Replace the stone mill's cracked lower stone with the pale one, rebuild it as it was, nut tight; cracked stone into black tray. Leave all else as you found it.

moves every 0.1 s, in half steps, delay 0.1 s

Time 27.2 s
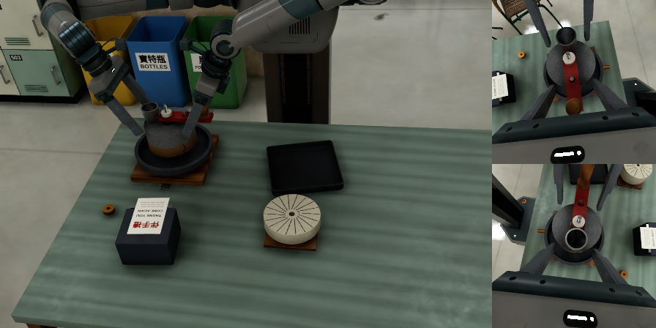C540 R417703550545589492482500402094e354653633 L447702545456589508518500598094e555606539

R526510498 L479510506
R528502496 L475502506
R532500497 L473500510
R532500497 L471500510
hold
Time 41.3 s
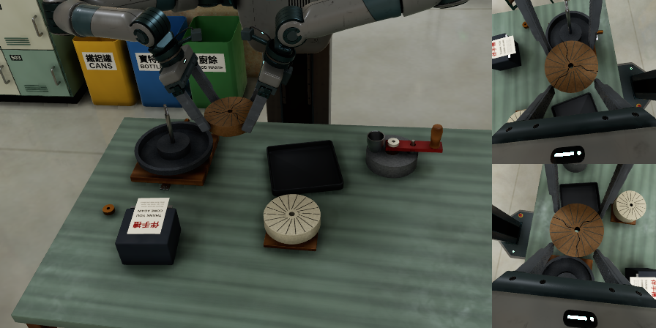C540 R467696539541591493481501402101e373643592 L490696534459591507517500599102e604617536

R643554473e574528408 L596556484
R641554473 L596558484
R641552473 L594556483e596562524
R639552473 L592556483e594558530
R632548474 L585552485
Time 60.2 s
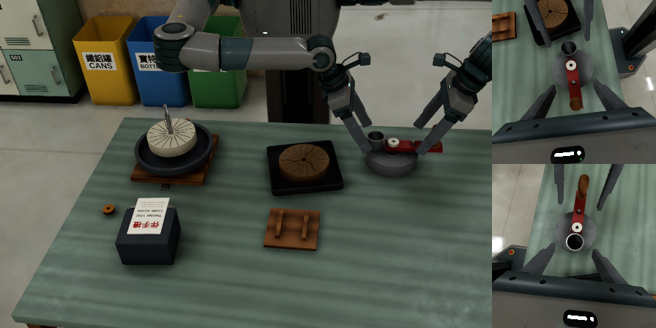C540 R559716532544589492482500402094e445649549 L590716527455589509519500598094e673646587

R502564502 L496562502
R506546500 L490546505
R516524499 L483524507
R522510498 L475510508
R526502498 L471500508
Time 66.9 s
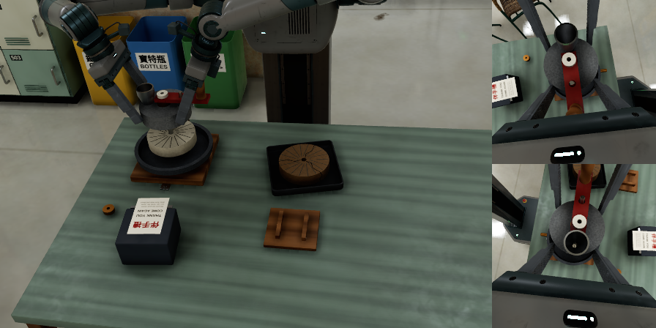C540 R419692549541591492481500402097e355648630 L445692545460592508518499598098e554606540

L475498510
hold
hold
hold
R528492498 L475484510
R528496498 L473488508
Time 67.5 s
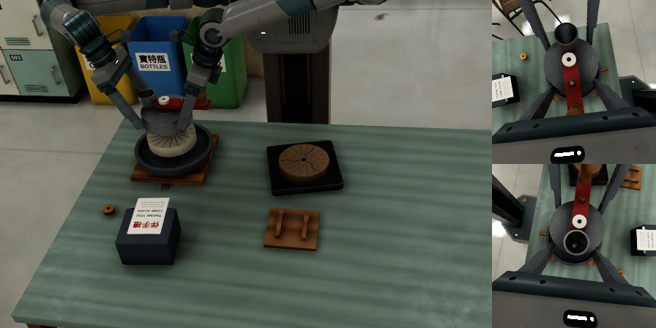C540 R419696550541591492481500402097e354649630 L445695545461592508518499598098e553608539

R528504498 L473496508
R528512498 L475504508
R530516498 L475508510
R530516498 L475508510
R530508498 L475500510
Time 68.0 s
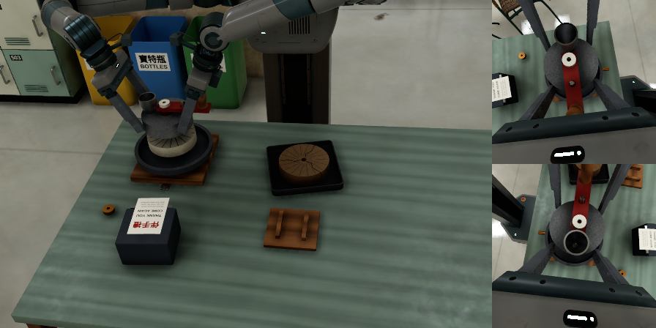C540 R419699550541591492481500402097e354651630 L445698545461592508518499598098e553609538

L475492510
hold
hold
hold
R530494498 L475488510
R530500498 L475494510
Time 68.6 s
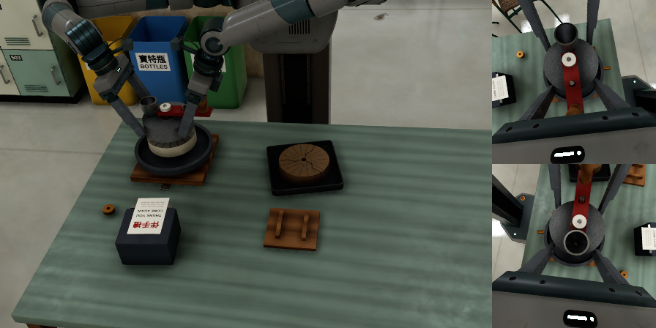C540 R419702550541591492482500402097e354651631 L445701545461592508518499598098e552610538

R530508498 L475502510e490512497
R530514498 L475508510
R530518498e500508498 L475510510
R528516498e500506498 L477508510
R522508500 L483500509
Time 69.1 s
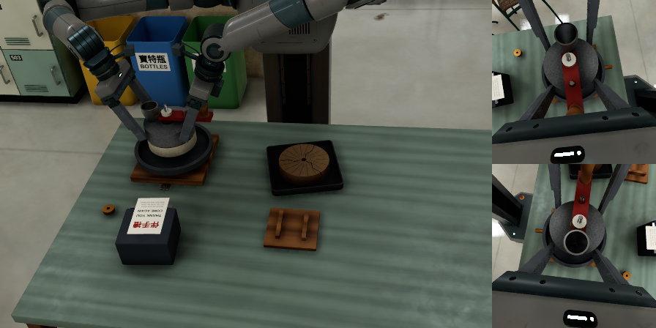C540 R419706550541591492482500402097e354653631 L445705545461592508518499598098e551611538

R514500501 L489494507
hold
hold
hold
R512500501498498496510 L494494506500502506510
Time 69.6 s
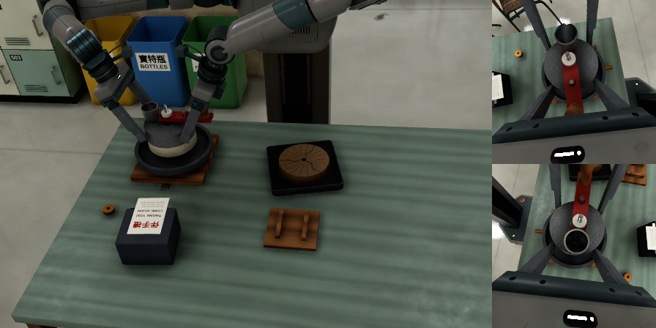C540 R419706550544590492481500402097e354653632 L445705545457590508517500598098e552612537

R510500501498498496506 L498492504500502506505
R500500502 L506490500
R492496503500500500500 L510478501
R492488505500500500497 L510450501
R492476505 L508424501500500500500
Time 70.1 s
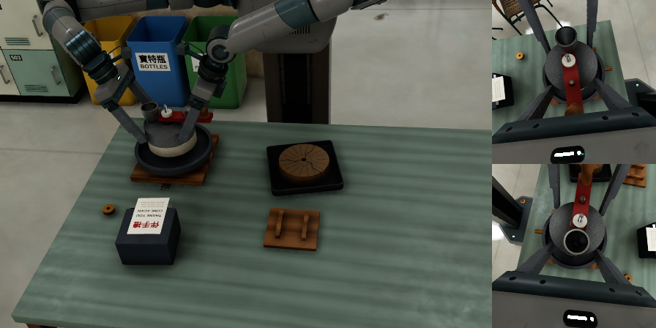C540 R419707550545589492482500402101e354653632 L445703545455589508518500598103e554612537

R494450504 L512400501
R498424502 L522392498
R498400496 L544398496
R497390488500500502500 L565412491e571466510
R483406459501500510503e517458443 L585432487e586474505
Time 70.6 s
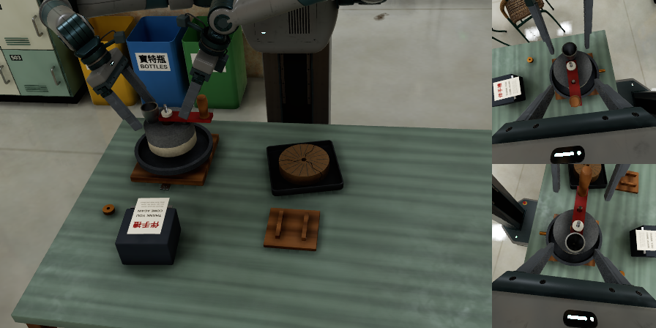C540 R417694550545589492482500402101e354651632 L449684544456589508518500598103e561605539

R470434429505500518500e529456414 L596446484e594482504
R454476400506500529500e539460391 L600458482e598492502
R445512385507500535500e548472381 L600464482e596496504
R440536377505500537500e554482378 L585472487
R438546377505500537500e560486380 L567478491
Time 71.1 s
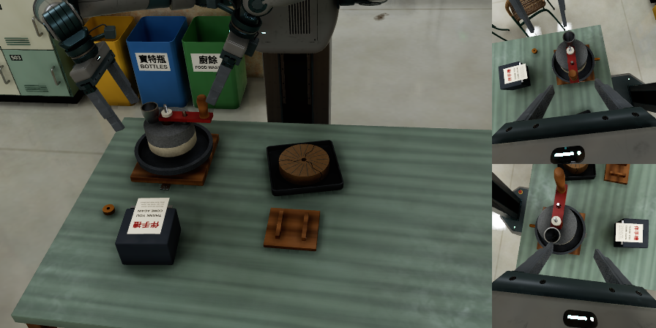C540 R409686533531595495483501402104e359643616 L468674540455589508518500598103e580600541

R439556381505500537500 L540486497
R441566385505500539500
R448578400503500536500
R455588414503500532500
R465596435
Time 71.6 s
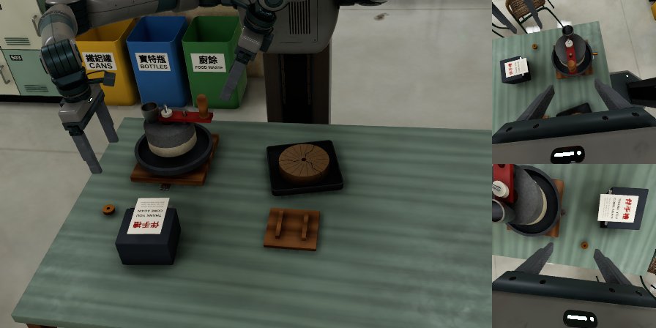C540 R397698509508600500483501402104e372641593 L475672540456589508518500598103e589600541

R476600452
R484604471
R493602483498500504500
R497588492
R502566498
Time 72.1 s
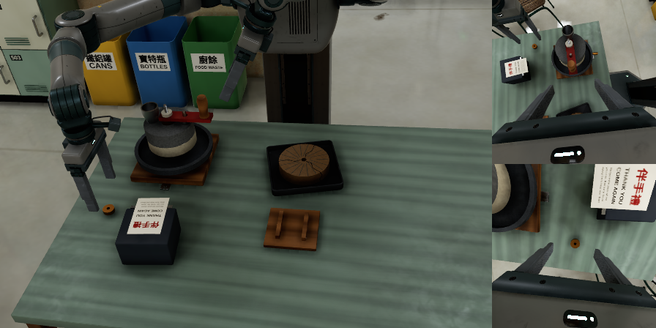C540 R393719500501600501482501402104e378650584 L474672540456589508518500598103e589600542

R502540500
hold
hold
hold
hold
hold
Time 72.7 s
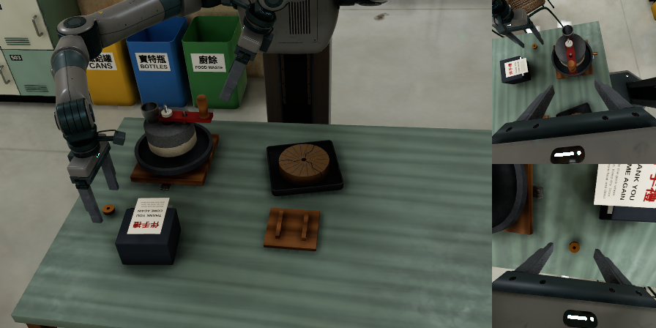C540 R393726500500600500482500402104e378654584 L475672540456589508518500598103e589600542

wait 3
R504496502 L504498502
hold
hold
R504496502
hold
hold
R504510502500500500460
R504524502500500500460
R504534502500500500460
R504534502500500500481
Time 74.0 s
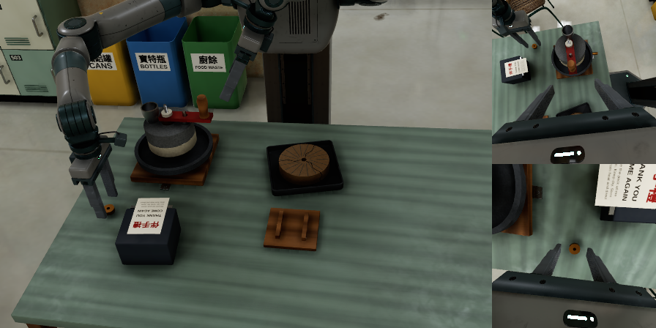C540 R393729500500600500482500402055e378655584 L475672540456589508518500598103e589600542

R504522502
hold
R502500500 L504498502
hold
hold
hold
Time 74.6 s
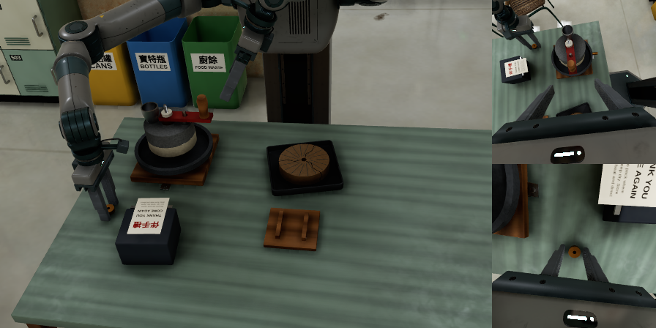C540 R394733500500600500482500402046e378657584 L475672540456589508518500598103e589600542

R502498502500500500475
hold
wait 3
R502496502
R502484502
R502462502
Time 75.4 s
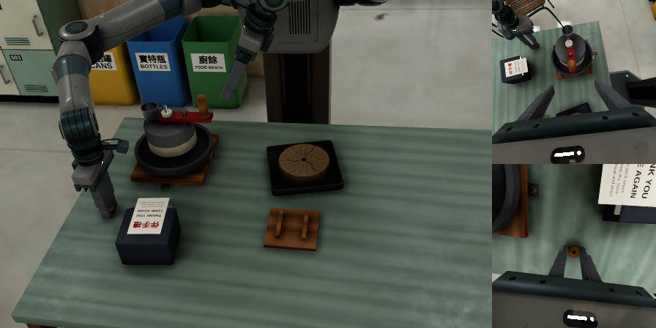C540 R394733500500600500482500402029e378657584 L475672540456589508518500598103e589600542

R506434506e502464498
R511406513
R520390524500498500500
R531384537500494500500
R544390554500488500500
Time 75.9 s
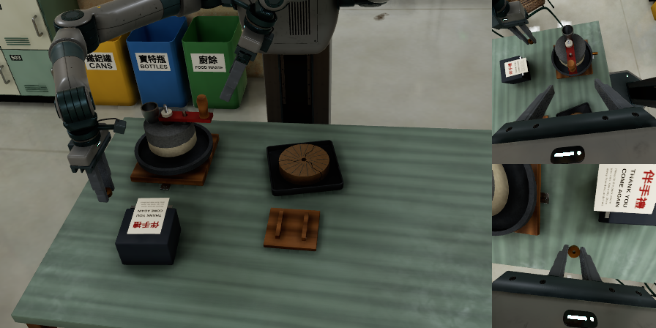C540 R395718502500600500483500401029e377650585 L475672540456589508518500598103e589600542

R559398569500482500500
R568406584502478500500
R577416592502476500500
R580422599502476500500
R582426601502476500500
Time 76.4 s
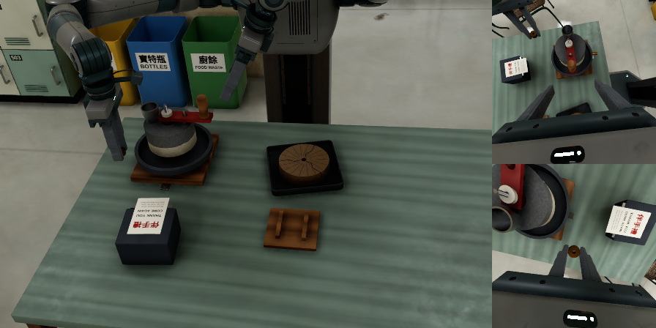C540 R407698517500600499496499400029e372641593 L475672540456589508518500598103e589600542

R584428603502476498500e488466527
R584428603502476498500e492462523
R582430601502476498500
R582436599502476498500
R570458584502480500500
